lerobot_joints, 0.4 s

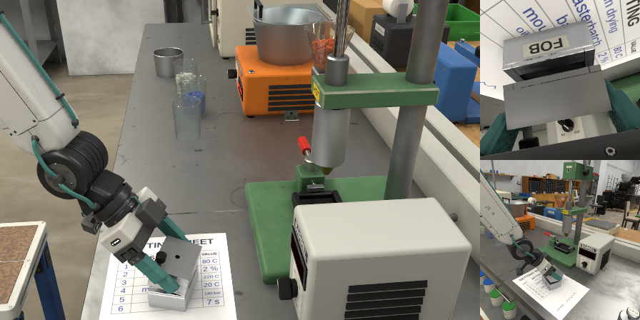R joints 107 11 138 0 -11 0, 82 -534 29, -19 -64 -75, 96 -29 0, 80. Camera -528 -565 569, 86 -9 -50, -10 -99 0
{"j1.pos": 106.9, "j2.pos": 11.1, "j3.pos": 138.2, "j4.pos": -0.3, "j5.pos": -11.0, "j6.pos": 0.1, "grip.pos": 73}

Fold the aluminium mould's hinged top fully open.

{"j1.pos": 106.8, "j2.pos": 13.0, "j3.pos": 127.4, "j4.pos": -1.3, "j5.pos": 15.5, "j6.pos": 1.1, "grip.pos": 63}
